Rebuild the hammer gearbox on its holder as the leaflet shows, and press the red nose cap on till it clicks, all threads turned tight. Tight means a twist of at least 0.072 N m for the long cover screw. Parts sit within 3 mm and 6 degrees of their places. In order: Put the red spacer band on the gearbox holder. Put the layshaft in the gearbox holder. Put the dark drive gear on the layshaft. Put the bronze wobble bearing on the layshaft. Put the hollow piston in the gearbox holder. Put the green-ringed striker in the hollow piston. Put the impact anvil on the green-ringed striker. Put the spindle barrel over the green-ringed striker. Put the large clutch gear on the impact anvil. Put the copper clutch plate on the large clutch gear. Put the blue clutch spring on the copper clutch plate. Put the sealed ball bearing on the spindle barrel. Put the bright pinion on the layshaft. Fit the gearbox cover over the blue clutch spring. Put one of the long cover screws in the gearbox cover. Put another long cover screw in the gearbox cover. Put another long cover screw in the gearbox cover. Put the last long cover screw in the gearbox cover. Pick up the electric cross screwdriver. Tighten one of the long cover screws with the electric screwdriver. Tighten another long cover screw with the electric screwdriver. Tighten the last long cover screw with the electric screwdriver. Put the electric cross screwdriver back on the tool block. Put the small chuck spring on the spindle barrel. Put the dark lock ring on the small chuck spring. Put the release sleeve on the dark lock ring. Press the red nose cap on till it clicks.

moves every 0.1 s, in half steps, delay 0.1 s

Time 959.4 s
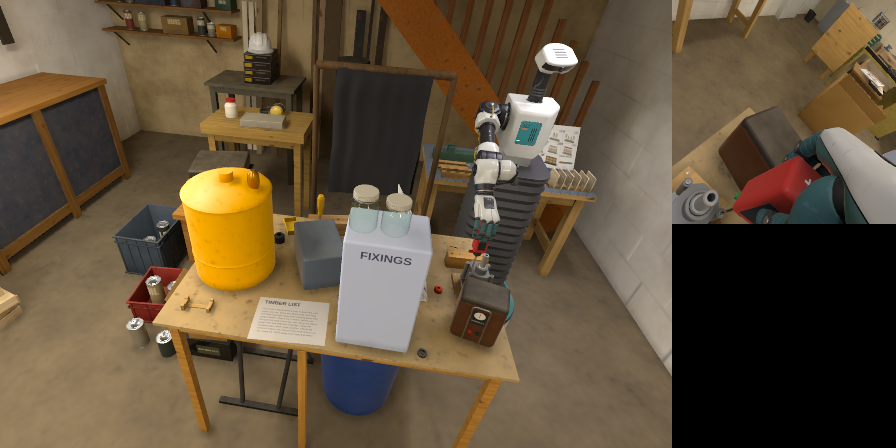C535 R635684504497600500506500400035t523522624i519573625m502571625r488562620l472568609e665658597

R504492502498472501500
R504488502498480501500t505538484
R504486502500488500500r500502501
R504476502500494500500t501536485r500503501
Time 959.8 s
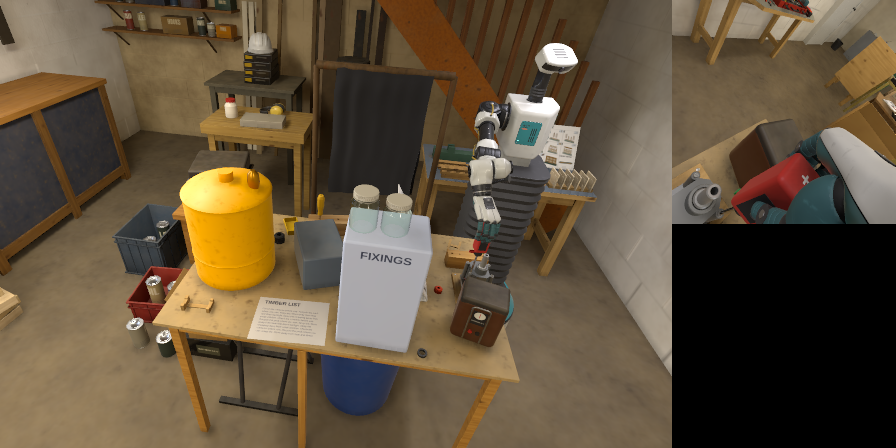C535 R635684504497600499524500403032t530524623i518574625m502570624r488562620l472568609e662654596

R504466502
R504466502t498536486r500501500
R505466504t490537485i502475493m502491497r500499500
hold
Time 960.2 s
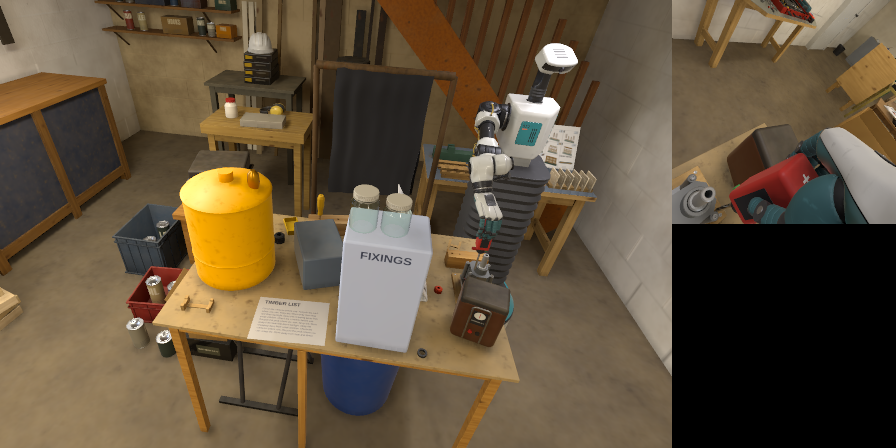C535 R634679503496600498526499404030t534526623i517574625m502568624r488564621l472568609e661651596

hold
hold
Rt496536485i501473492m501487496r500501500
R500492504500502500500
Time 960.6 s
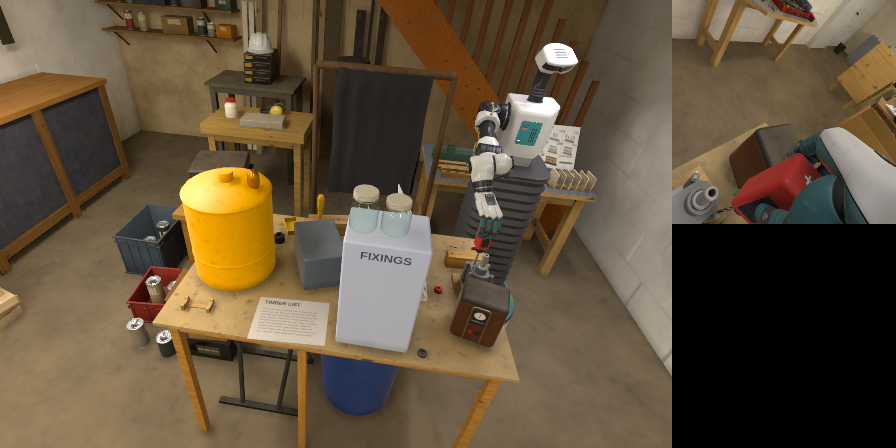C535 R635680504497600499526500403034t525525624i519575626m503572625r487564621l472568609e661651596

R494472513500506500500t499536484
R483450522500510500500r500498499
R472426531501516502500
R464412538501520502500t500536484
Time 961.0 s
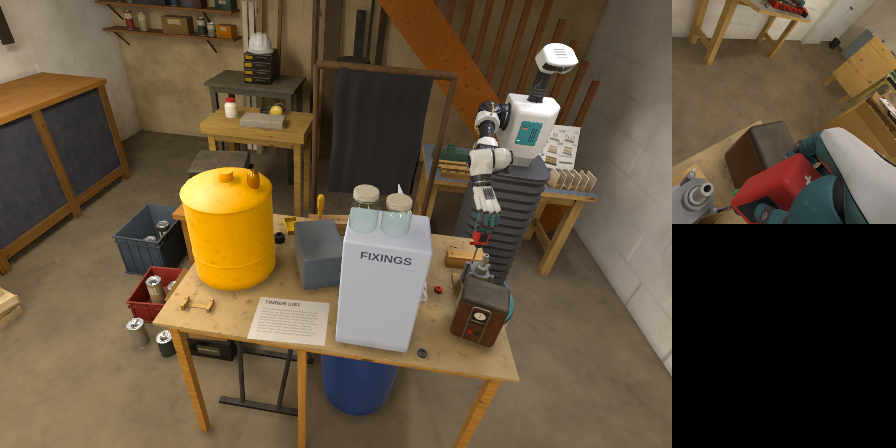C535 R632674506497600500521500402034t525525624i520575626m503572625r487564621l472568609e660651596

R461402540500520500500
R457402542500522500500
R459402541500522500500
R460404542501522502500t499536485
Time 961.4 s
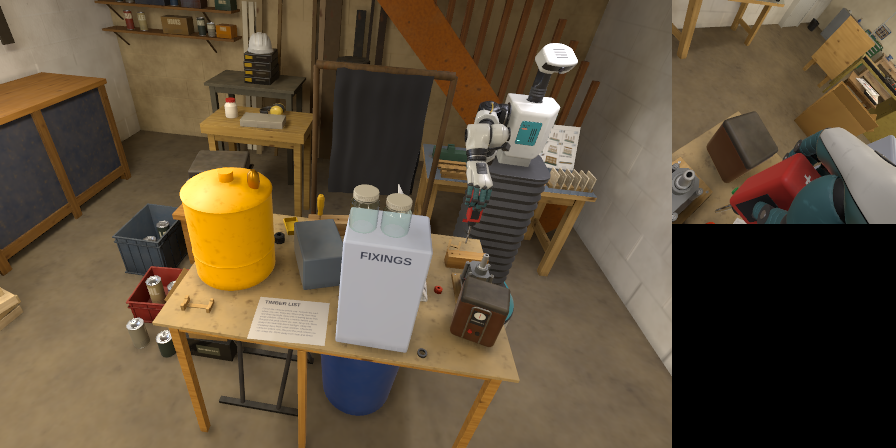C535 R623655514496600500505500400033t528525623i520575626m503571625r487563620l472568609e656647597

R457406544501522502500
R451412550501522502500
R440426556500524500500
R433438563498524501500
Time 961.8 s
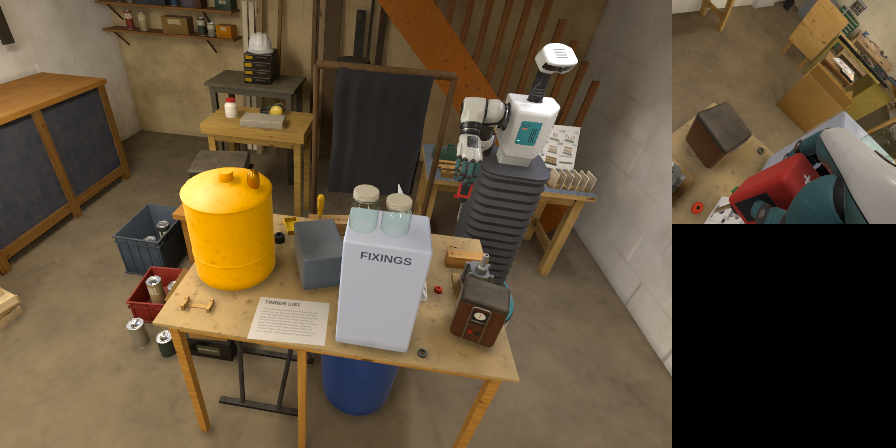C535 R612637523496600501489501401032t530525623i520575626m503570625r487563620l472568609e652638597

R427456569499524503500
R424472571501524502500t498536485
R422484572501522502500
R422490572501522502500
